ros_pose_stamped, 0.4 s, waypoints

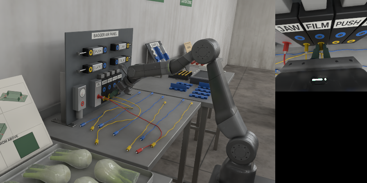R 756 -94 85, 71 1 -70, 1 -100 0, 12. Base. Camera 52 1123 538, 40 -87 -29, -90 -43 6
pose: {position: {x: 0.7561, y: -0.0939, z: 0.0852}, orientation: {x: -0.923, y: -0.006, z: -0.385, w: 0.004}}
gripper: {position: 0.0120}
base: {forward: 0.0000, left: 0.0000, turn_left: 0.000}

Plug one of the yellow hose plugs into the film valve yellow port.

pose: {position: {x: 0.7556, y: -0.0944, z: 0.0853}, orientation: {x: -0.923, y: -0.006, z: -0.384, w: 0.003}}
gripper: {position: 0.0310}
base: {forward: -0.0003, left: 0.0000, turn_left: 0.000}
